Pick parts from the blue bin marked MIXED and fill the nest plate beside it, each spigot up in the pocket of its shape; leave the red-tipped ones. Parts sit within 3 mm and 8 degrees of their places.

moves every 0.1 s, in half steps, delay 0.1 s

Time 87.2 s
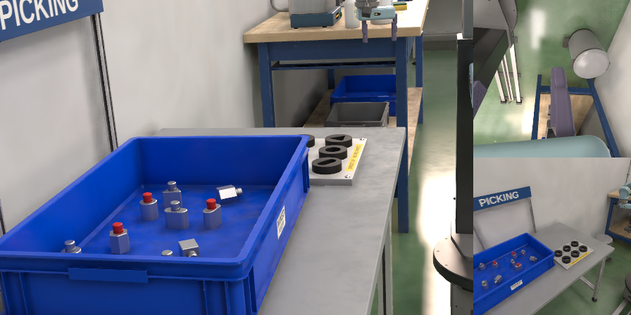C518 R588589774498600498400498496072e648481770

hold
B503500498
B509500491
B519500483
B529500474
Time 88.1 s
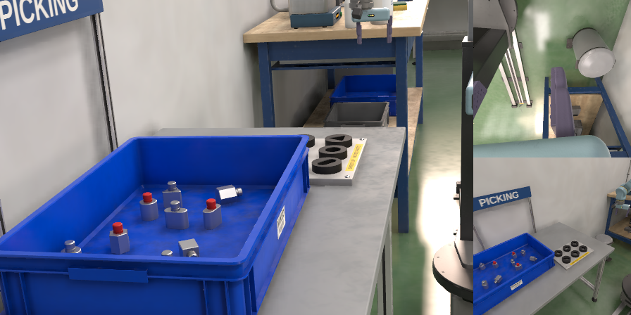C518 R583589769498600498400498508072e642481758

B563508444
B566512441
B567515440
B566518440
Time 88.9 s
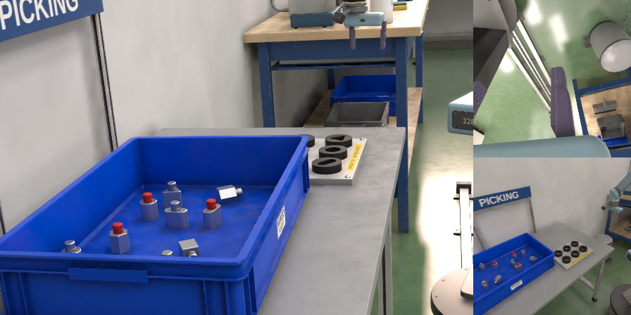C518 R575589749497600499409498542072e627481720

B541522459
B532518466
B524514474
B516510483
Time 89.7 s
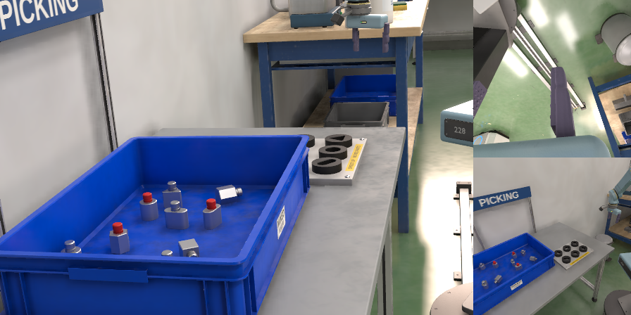C518 R576589741497600499416498555072e622481702

B524517473
B531523465
B538528458
B542533452
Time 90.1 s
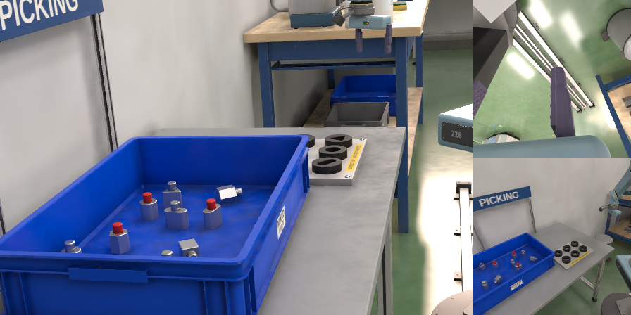C518 R578589736497600499421498561072e621481695

B545539446
B546544443
B547548440
B546551438
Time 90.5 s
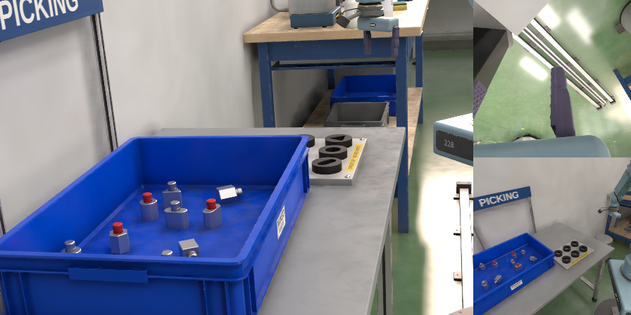C518 R582589723497600500432498573072e618481677

B544553438
B540553441
B535552444
B530550447
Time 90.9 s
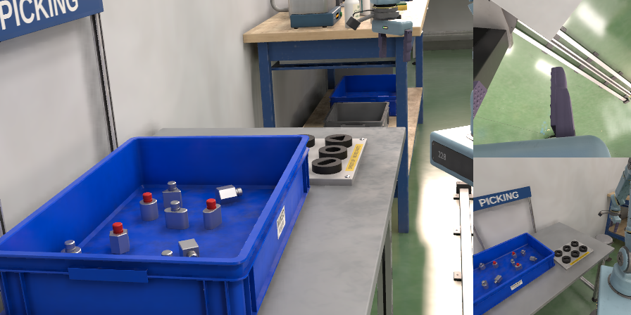C518 R589589707497600500447498585072e615481655

B526546451
B521540458
B515534465
B511526473
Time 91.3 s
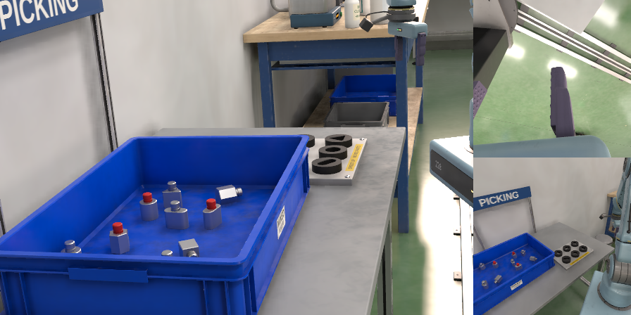C518 R596589693497600501459498591072e614481638

B508518482
B503509491
hold
hold
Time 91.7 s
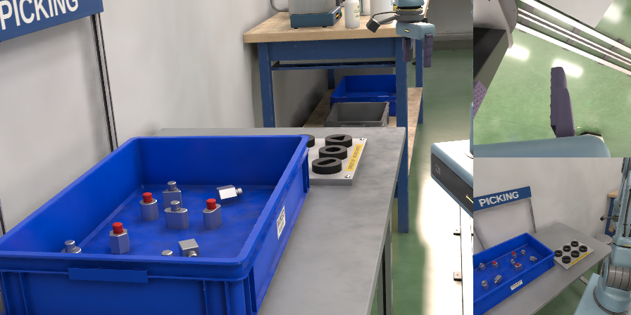C518 R599589688497600501464498593072e614481630

hold
hold
hold
R500500500500500500464
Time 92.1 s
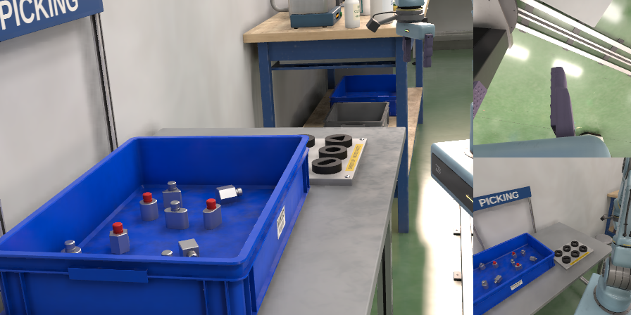C518 R599589689497600501463498593072e614481631

R498496496
R492492488
R470492463499500502500
R449492439498498503500
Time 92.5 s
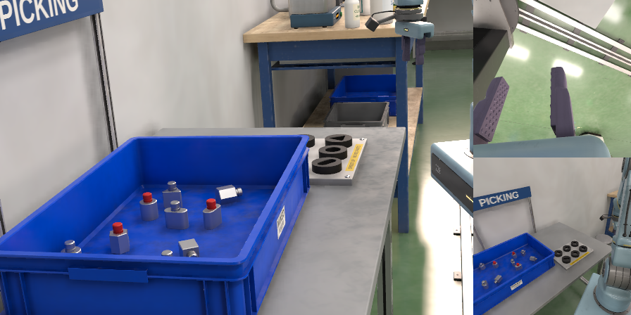C518 R597588687497600501464498593039e614481629

R437496422498496506500
R434502416497496508500
R431506414495496509500
R431506414494494511500
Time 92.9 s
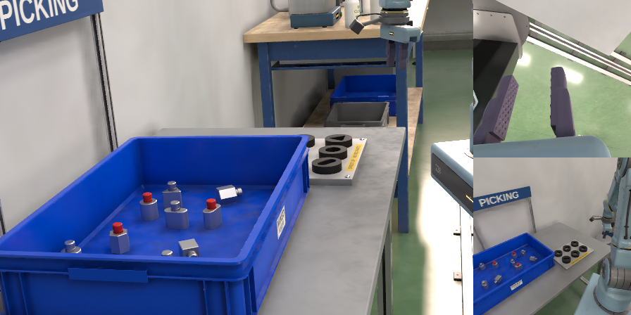C518 R583588670493600499461498592036e612478621

R432508415496494512500
R431508414494494511500
R429510415493494512500
R429510415492494514500
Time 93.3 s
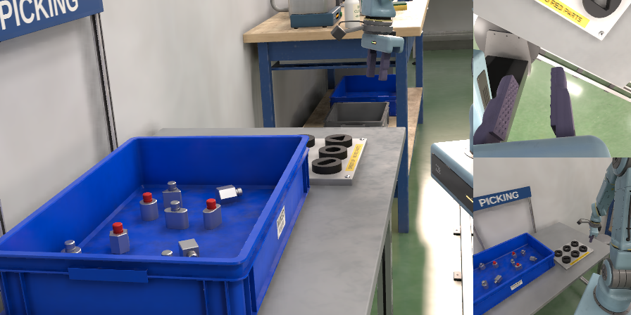C518 R568589652485599495458499591036e610476614

R429510413492492514500
R431508414492492514500
R429508415493492515500
R429510415493492515500e480506509
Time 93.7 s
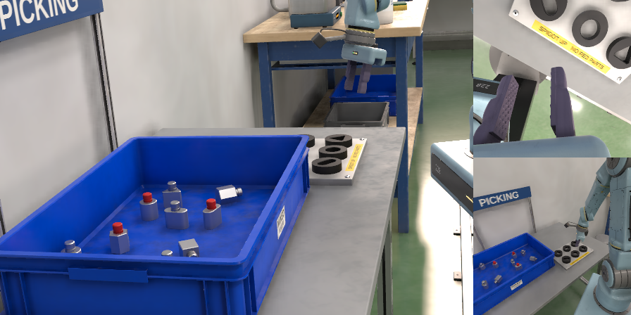C518 R553591633476596489453499588036e606476612

R429510415490492515500
R429508415490492515500
R426508413490492515500
R428510414490492515500
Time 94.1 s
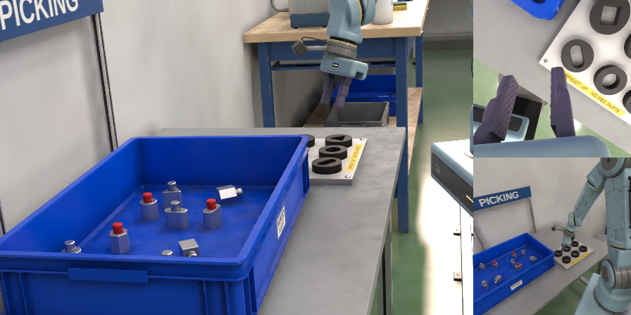C518 R538594615467593482448499586036e600478614

R426510416488492516500
R426508416489492514500
R428508417490492515500
R429510415490492515500
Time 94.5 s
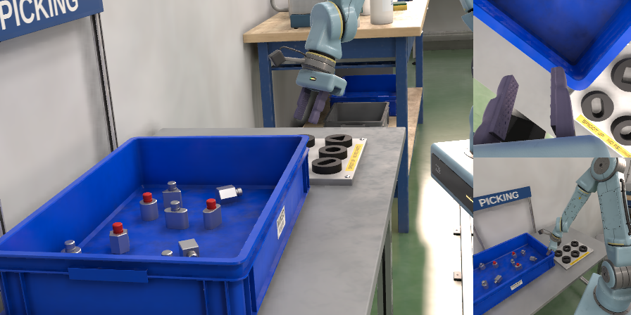C518 R522596597459587473444499583036e590483620

R428508417489492514500
R428508414489492514500
R429510415489492514500e422570540
R429510415489492514500e420572523
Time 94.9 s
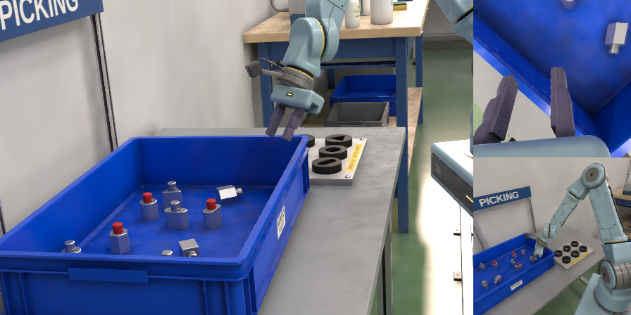C518 R507598578453580464439499579036e576495631

R431510414489494514500e421572509
R431512414488494511500e422572499
R429512415488494511500e425572489
R431512414490494513500e429570479
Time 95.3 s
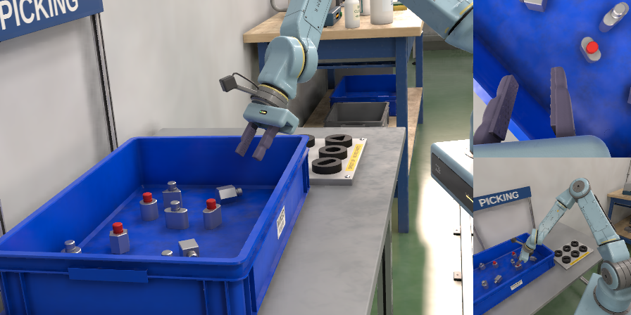C518 R492601560448573456435500576036e559509633

R432514415491494511500e434568470
R431514414490494510500e436566462
R431516417491494508500e441564453
R434518416493496509500e446562446
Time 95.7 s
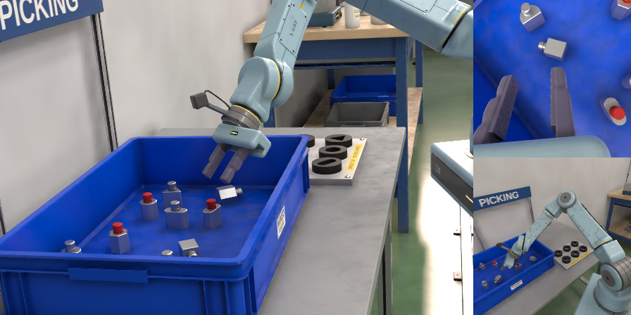C518 R478604541445566448432501573036e544523626

R435520418493496509500e451560440
R437522422494496508500e456558437
R446524436496498505500
R461524453
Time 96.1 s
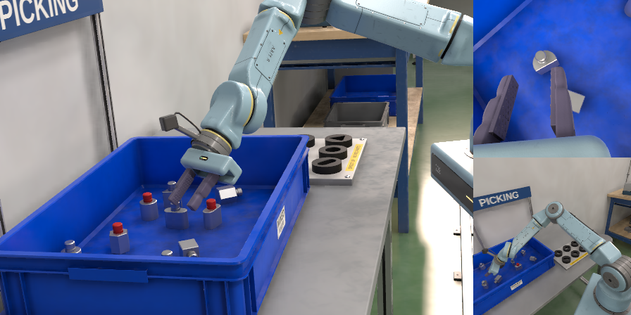C518 R465608523444561444429500571036e534535612

R477516474
R491512493
hold
hold
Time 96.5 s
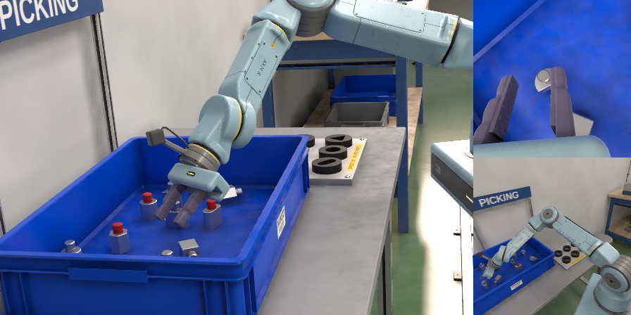C518 R461612518443560444429500571036e530540605

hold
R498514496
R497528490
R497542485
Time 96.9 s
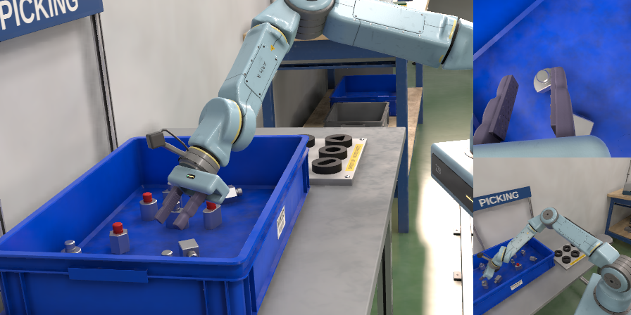C518 R461614518443560444429500571036e530541605

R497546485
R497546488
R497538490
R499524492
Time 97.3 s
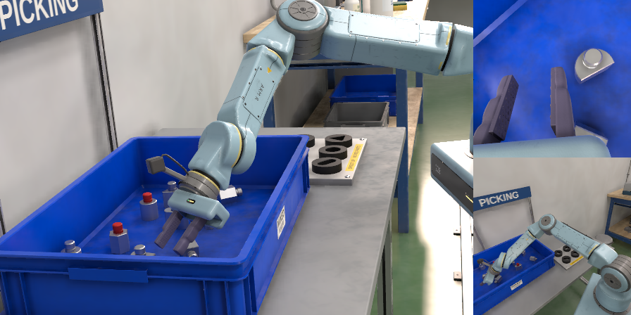C518 R460623515443560444429500571036e527551604

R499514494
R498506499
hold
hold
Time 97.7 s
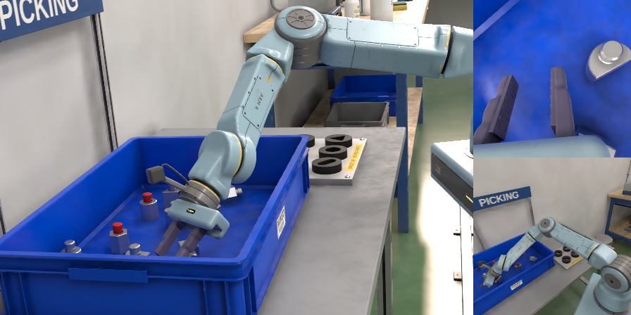C518 R460626514443560444429500571036e526555603

hold
R499484502500502500500
R495464506499504502500
R482446519498510503500
R466440537498516503500
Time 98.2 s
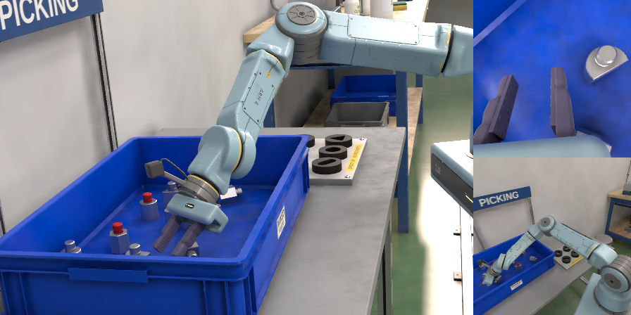C518 R459622514442560444430500572036e527552604

R455454546496518505500
R456476549496516505500
R466502537498512503500
R481514518499508502500
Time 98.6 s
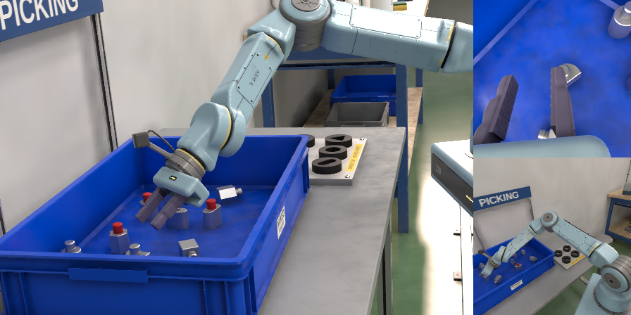C518 R451613524434557450439500580036e528547607

R491522505
R496520502
R498510499
hold
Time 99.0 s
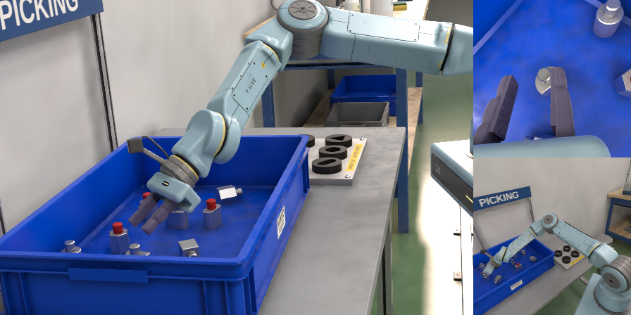C518 R448617526432556452442500582036e527552608

hold
hold
R494518495
R490534490
R490538487
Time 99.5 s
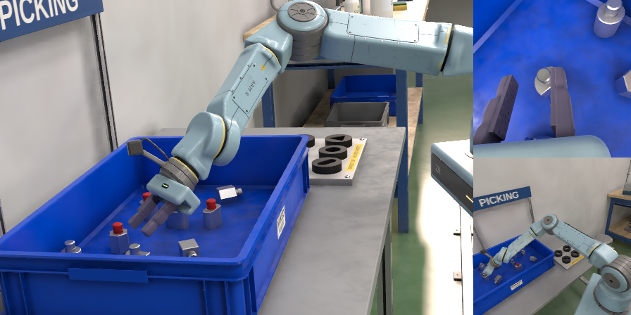C518 R448618525432556452442500582036e527553608

R492528488
R495520491
R497514495
R500506497
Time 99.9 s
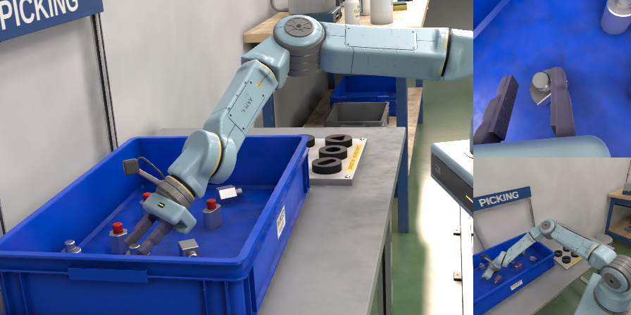C518 R446625523432556452442500582036e525560605

hold
hold
R500500500500500500464
hold
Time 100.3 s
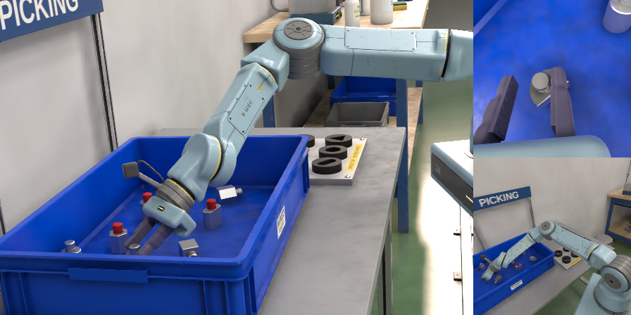C518 R446626523432556452442500582036e525560605

hold
hold
hold
hold
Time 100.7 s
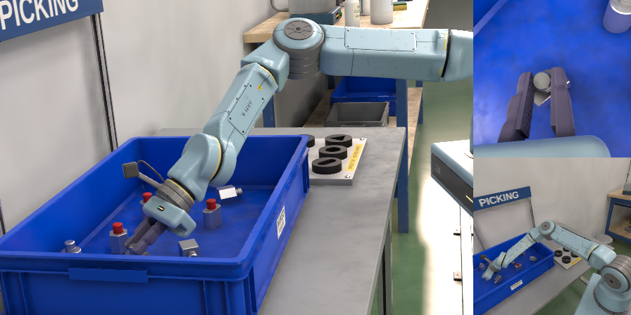C518 R446626523432556452442500582017e525560605

hold
hold
R502488504500502500500
R505474509500504500500
R516454531500510500500
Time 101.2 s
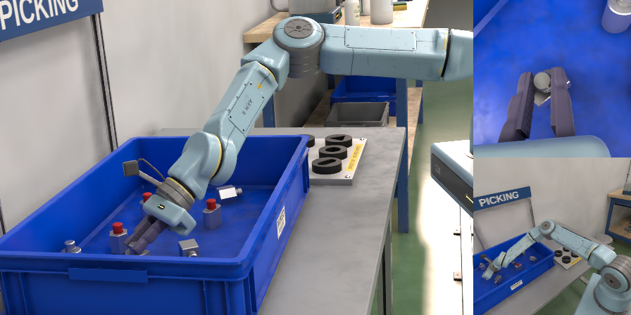C518 R446624523432556453443500582017e525560605

R528442555500514500500
R538440574500518500500
R545444582500520500500
R547452586500522500500
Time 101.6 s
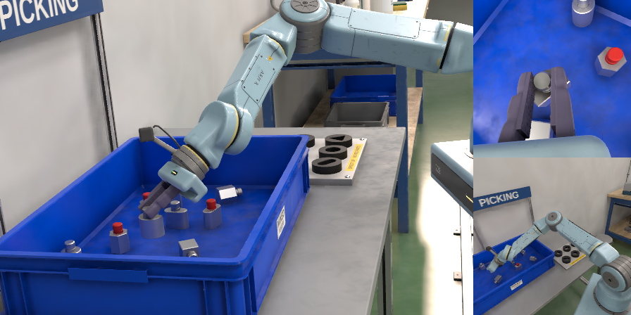C518 R453612536427556461453500588017e529550615

R545458587500524500500e538458568
R547462589500526500500e540460565
R547466591500526500500
R549466593500528500500
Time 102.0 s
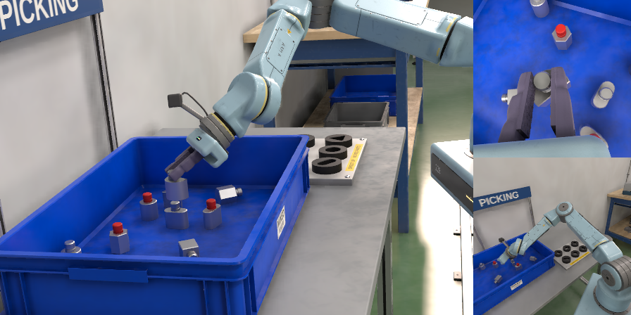C518 R463603555421555474469500595017e538540630

R549470593498530499500
R550470594500530500500
R550472594500530500500e553454540
R550474594500530500500e554456535
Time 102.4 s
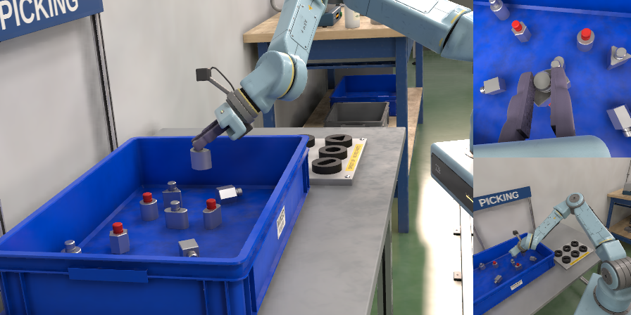C518 R474596575417555491489500599017e549529641

R549478596500532500500e556454529
R552480595501532498500e557454525
R553482594501532498500
R554486596500532500500
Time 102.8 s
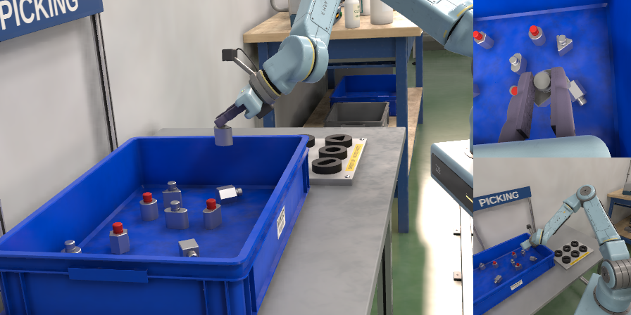C518 R486591595417556510512500599017e561520648

R555492598500532500500e558466523
R555498598500530500500e555476524
R555504598500530500500e553478524
R555510598500530500500e548484523
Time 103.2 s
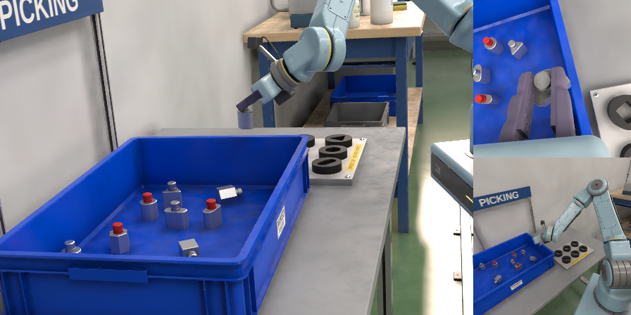C518 R498590615422555528534500594017e574512653

R556516596500530500500e547492525
R555520595500528500500e544500528
R553526594500526500500e541508532
R553534591500526500500e535518536
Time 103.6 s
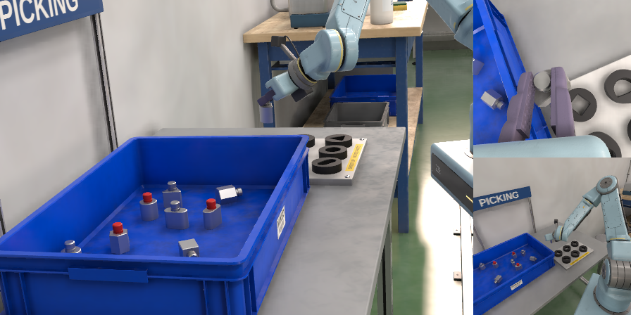C518 R510593636429555544553500585017e584510658

R554542589501524498500e532528541
R549552580501522498500e523540544
R542560572500520500500
R532564553500516500500
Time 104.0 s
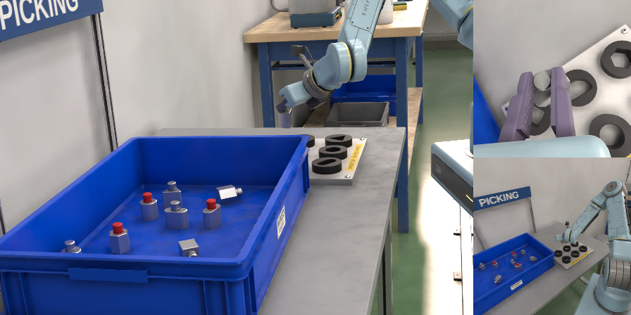C518 R521603654438555556567500574017e591516667

R519558533500512500500
R510548516500508500500
R503532505500504500500
R502516501
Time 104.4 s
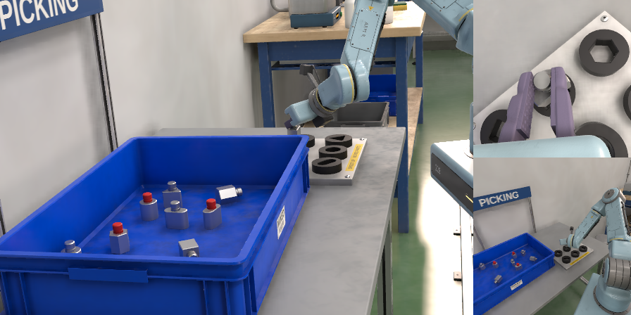C518 R525615660443555560573500569017e590527674

hold
hold
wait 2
R498500496
R498502493
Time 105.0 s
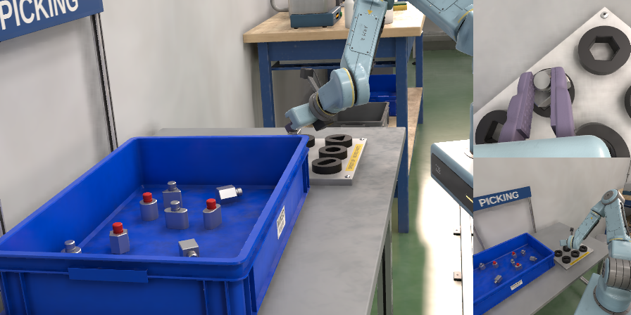C518 R525616660443555561573500569017e589529674

R498504493502502501500
R499504494e492512504
R499506494e498520509
R500510497e505524517
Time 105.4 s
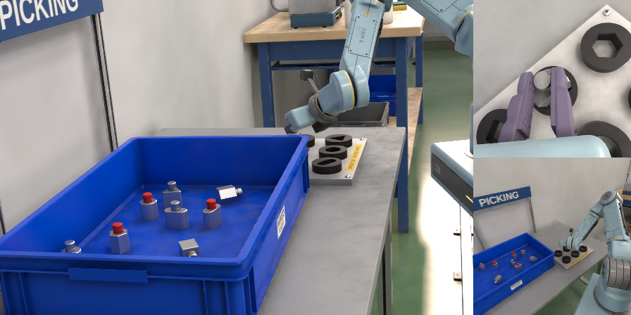C518 R525617659443555561573500568017e587531674

R500512500e505528517
R500510500e506528515
R500510500e508530516
R500510500e508530516
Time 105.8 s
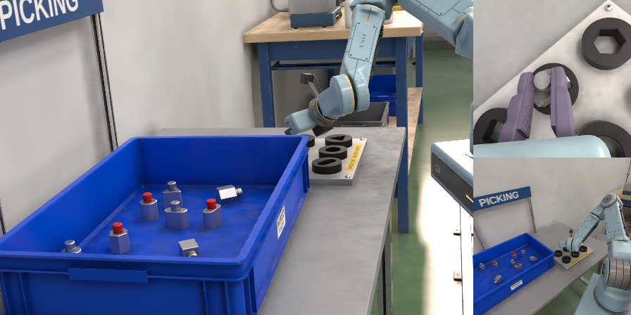C518 R525619659443555561573500568017e588536677

R500510500e508532516
R500512500e507530513
R500510500e504522508
R500510500
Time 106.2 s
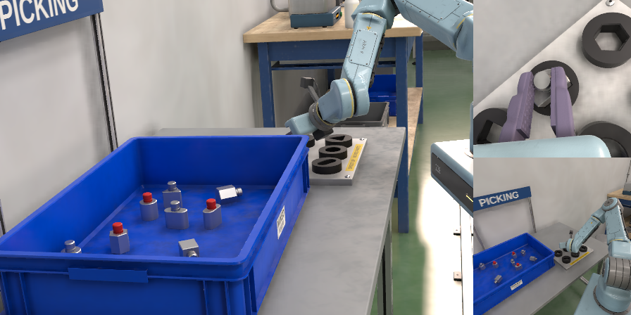C518 R525621659443555561573500568017e589543681

hold
hold
R500500500500500500500
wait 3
R500500500500500500518
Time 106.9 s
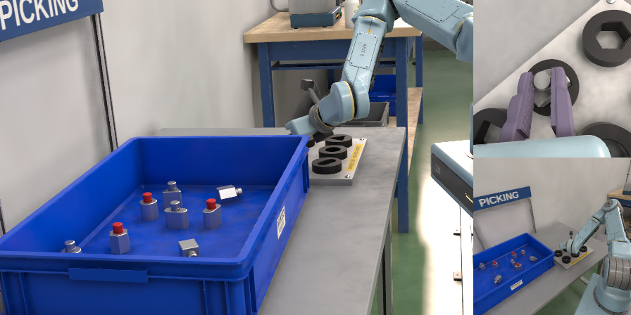C518 R525622659443554562573500568017e589544681

hold
hold
hold
hold
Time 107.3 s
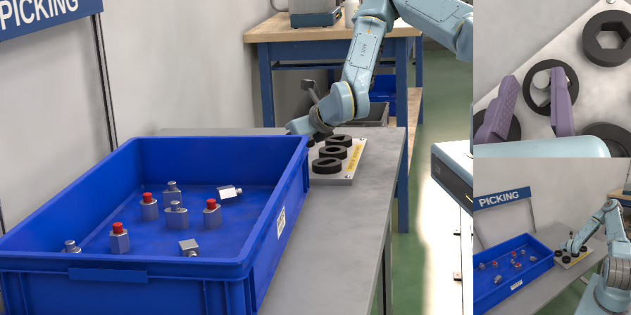C518 R525622659443554562573500568035e589544681

hold
R504486501500500500535
R508470499
R509456492
R502448481498502499500
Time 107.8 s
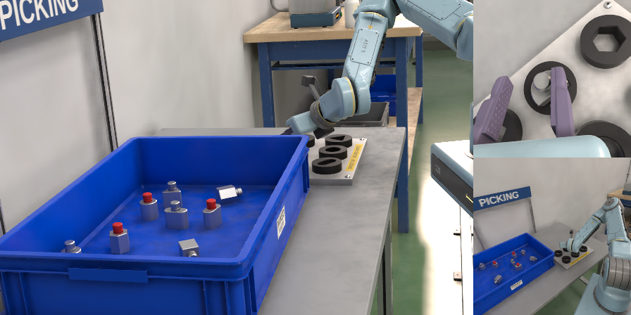C518 R525619659443554562573500568047e591541680

R485444458497508498500e468440459
R470446435497512498500e438442440
R459456424494514495500e423442426
R456460417491514493500e426446420
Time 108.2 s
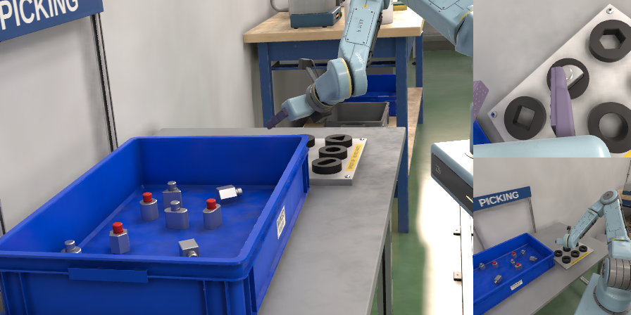C518 R523608651447556563576500565070e585528672

R456470414489516491500e429458423
R457476412486516492500e434468422
R459484411485516490500e439476426
R461490410483516492500e442488428
